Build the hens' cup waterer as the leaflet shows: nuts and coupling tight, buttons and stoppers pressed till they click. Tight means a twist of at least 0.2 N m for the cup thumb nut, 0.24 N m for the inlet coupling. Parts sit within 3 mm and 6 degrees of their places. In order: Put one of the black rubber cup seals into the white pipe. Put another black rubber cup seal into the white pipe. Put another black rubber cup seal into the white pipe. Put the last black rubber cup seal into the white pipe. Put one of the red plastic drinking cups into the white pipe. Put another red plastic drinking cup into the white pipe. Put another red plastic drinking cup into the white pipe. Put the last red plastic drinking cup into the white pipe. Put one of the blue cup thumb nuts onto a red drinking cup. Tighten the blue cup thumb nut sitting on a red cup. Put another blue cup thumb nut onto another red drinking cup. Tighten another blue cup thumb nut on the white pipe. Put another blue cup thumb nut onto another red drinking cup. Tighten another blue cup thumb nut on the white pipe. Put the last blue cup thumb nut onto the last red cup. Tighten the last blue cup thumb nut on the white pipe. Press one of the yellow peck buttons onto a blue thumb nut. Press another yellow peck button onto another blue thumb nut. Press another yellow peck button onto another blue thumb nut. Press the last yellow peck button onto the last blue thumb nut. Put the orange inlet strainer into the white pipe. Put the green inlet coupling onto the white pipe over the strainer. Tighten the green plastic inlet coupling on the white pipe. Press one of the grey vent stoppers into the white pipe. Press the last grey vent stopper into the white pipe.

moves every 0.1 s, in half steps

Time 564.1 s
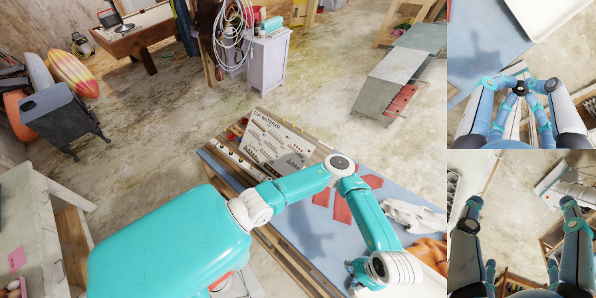C551 R400650167500600500586500551126t500427623i572500623m500572623r428500623e338594200 L583693269500600500574500433018t500515623i518500622m500483623r483500622e579647338

Lm498506497r505501498 B439523523
Lm498506498r505501498 B435521523
Lm498506498r505501498 B431520523
Lm498506498r505501498 B428519524
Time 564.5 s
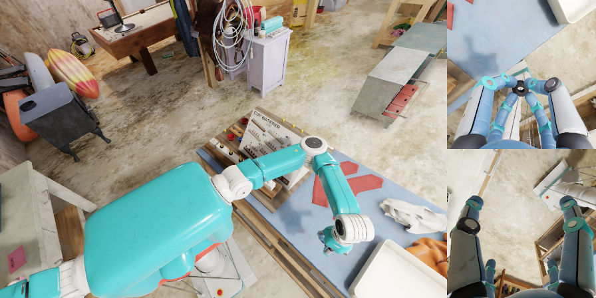C551 R386650191500600500586500551126t500427623i572500623m500572623r428500623e324594223 L569693293500600500574500433019t500515623i518500622m500483623r483500622e566647361

Lm498506497r505501498 B426518524
Lm498506497r505501498 B426516524
Lm498506497r505501498 B426515524
Lm498506498r505501498 B427514524
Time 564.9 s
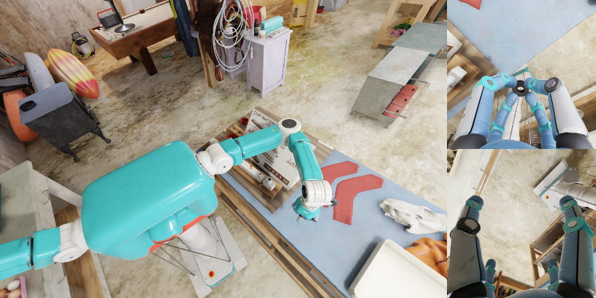C551 R370650218500600500586500551126t500427623i572500623m500572623r428500623e308594250 L553692320500600500574500433018t500515623i518500622m500483622r483500622e550647388

Lm498506498r505501498 B428513524
Lm498506498r505501498 B431511524
Lm498506497r505501498 B435510524
Lm498506497r505501498 B438509524
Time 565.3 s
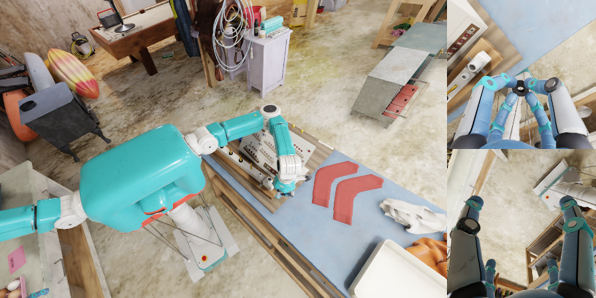C551 R355650243500600500586500550126t500427623i572500623m500572623r428500623e293594275 L538692345500600500574500433018t500515623i518500622m500483623r483500622e535647413

R500498498 Lm498506497r505501498 B443508524
Lm498506497r505501498 B449507524
Lm498505498r505501498 B455507524
Lm498505498r505501498 B462506524
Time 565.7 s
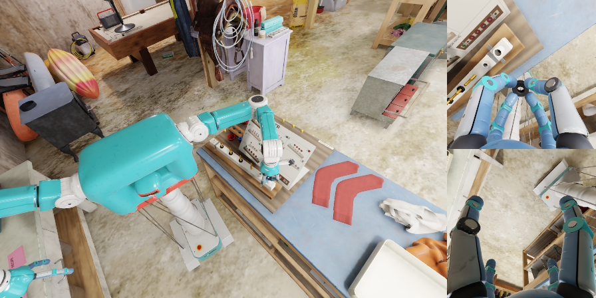C551 R344650261500600500586500550126t500427623i572500623m500572623r428500623e282594294 L527692363500600500574500433019t500515623i518500622m500483622r483500622e524647432

Lm498505498r505501498 B469506525
Lm498506498r505501498 B477505525
Lm498506498r505501498 B484505524
Lm498506498r505501498 B492505519
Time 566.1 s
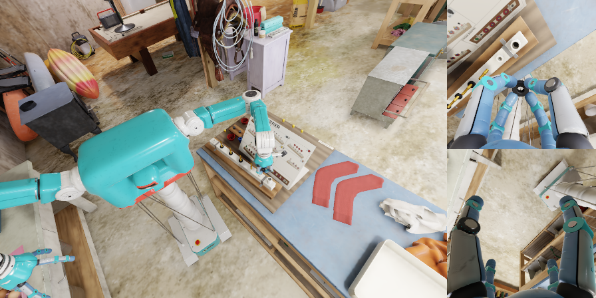C551 R342650267500600500585500552126t500427623i572500623m500572623r428500623e278595301 L523692374500600500576500435019t500515623i518500622m500483623r483500622e517647444

R500500498500502500500 L500500496m498506497r505501498
Lm498506497r505501498
Lm498506497r505501498
Lm498505498r505501498
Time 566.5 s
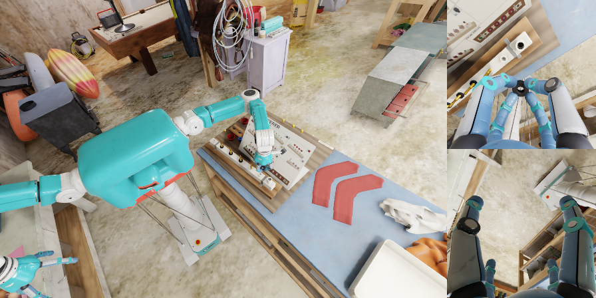C551 R344650266500600500585500553126t500427623i572500623m500572623r428500623e279595299 L523693376500600500577500436018t500515623i518500622m500483622r483500622e515647447

L498496504m498505498r505501498
Lm498505498r505501498
Lm498505498r505501498
Lm498505498r505501498
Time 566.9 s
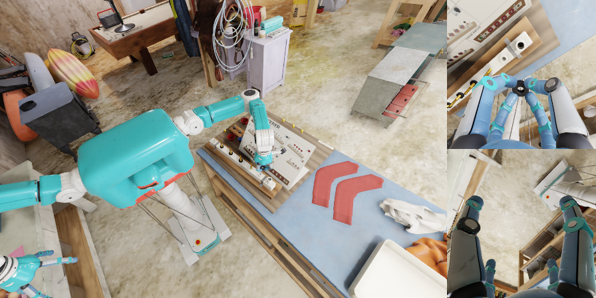C551 R345650266500600500585500553126t500427623i572500623m500572623r428500623e279595299 L523693376500600500577500436019t500515623i518500622m500483622r483500622e515647447

Lm498505498r505501498
Lm498505498r505501498 B500500500
L494504508500504500500m498505498r505501498
L487512521500512500500m498505498r505501498
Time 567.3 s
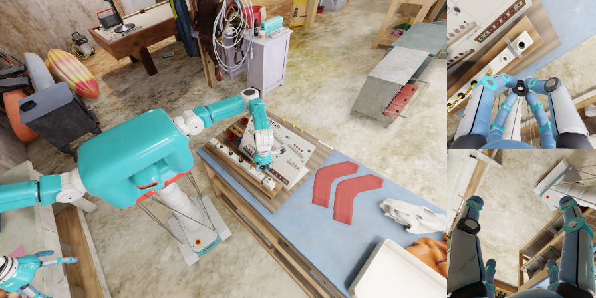C551 R345650266500600500585500553126t500427623i572500623m500572623r428500623e280595299 L522694377500600500575501434019t500515623i518500622m500483622r483500622e515647448

L480518539500522500500m498505498r505501498
L472526553500530500500m498505498r505501498
L466532557500534502500m498505498r505501498
L466534559500534502500m498505498r505501498
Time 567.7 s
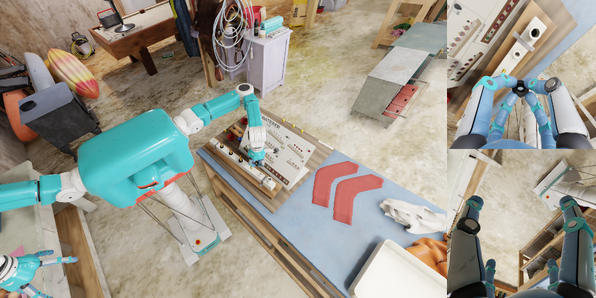C551 R344650266500600500585500553126t500427623i572500623m500572623r428500623e280595299 L517699387499600500561501421019t500515623i518500622m500483622r483500622e509646458

L468534559500534500500m498505498r505501498
L470532557500534500500m498505498r505501498
L474524545500528500500m498505498r505501498
L481518533500522502500m498505498r505501498
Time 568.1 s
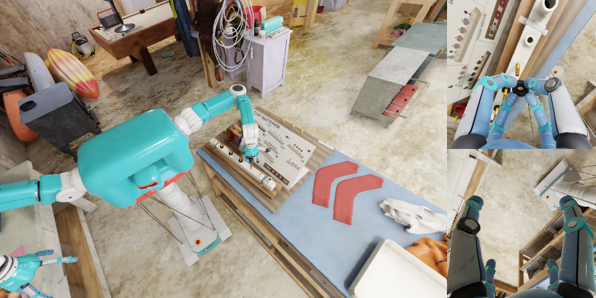C551 R344650266500600500585500553126t500427623i572500623m500572623r428500623e280595299 L511706399499600500540500408019t500515623i518500622m500483622r483500622e500653470

L491510518500512502500m497505498r505501498
L496502506502504500500m497505498r505501498
Lm497505498r505501498
L500498500m497505498r505501498
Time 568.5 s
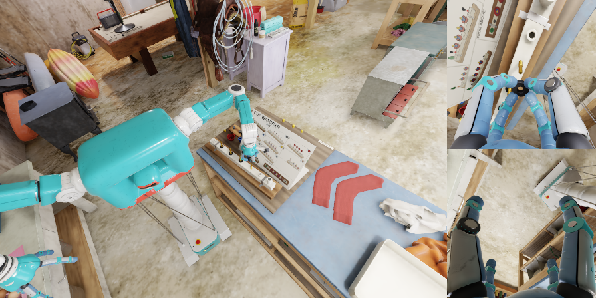C551 R344650266500600500585500553126t500427623i572500623m500572623r428500623e279595299 L509707401499600501535501406019t500515623i518500622m500483622r483500622e498654472

Lm497505498r505501498
L502508500m497505498r505501498
L506522498i496500498m497505498r505501498
L506532498m497505498r505501498
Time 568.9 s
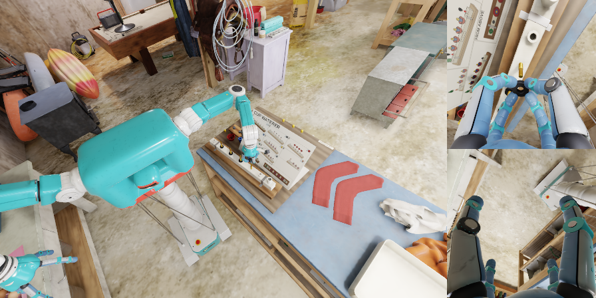C551 R344650266500600500585500553126t500427623i572500623m500572623r428500623e279595299 L510710401498600501535501406019t500515623i518500622m500483622r483500622e498655471

L504534498498500500500m497505498r505501498
L502528500m497505498r505501498
L502522500m497505498r505501498
L500522500m497505498r505501498
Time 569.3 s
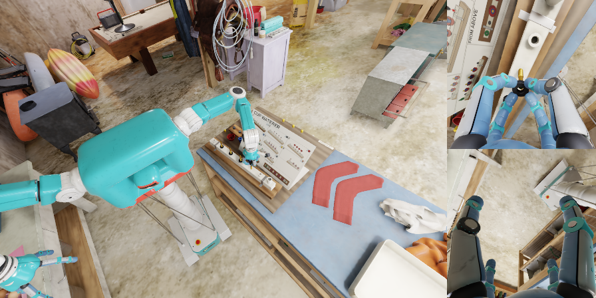C551 R344650266500600500585500553126t500427623i572500623m500572623r428500623e279595299 L511717400498600500535501406019t500515623i518500622m500483622r483500622e498657471

L500526500m497505498r505501498
L500528500m497505498r505501498
L500530500m497505498r505501498
L500530500m497505498r505501498
